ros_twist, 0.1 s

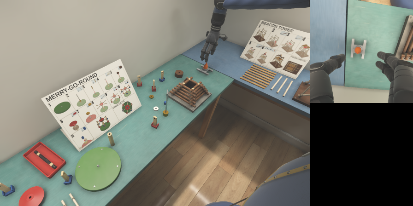R 895 -438 142, -1 1 -100, -29 96 1, 89, tips 0 -57 177, 15 55 178, -15 54 178. Base. Camera 206 468 783, 57 -39 -72, -55 -84 1

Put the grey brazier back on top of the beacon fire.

twist: {linear: {x: 0.014, y: -0.019, z: -0.216}, angular: {x: 0.03, y: 0.00, z: -0.12}}
gripper: {position: 0.096}
thumb: {thumb_x: 0.000, thumb_y: 0.000, thumb_z: 0.000}
index: {index_x: 0.000, index_y: 0.000, index_z: 0.000}
middle: {middle_x: 0.000, middle_y: 0.000, middle_z: 0.000}
cmd_vel: {linear: {x: 0.000, y: 0.000}, angular: {z: 0.00}}
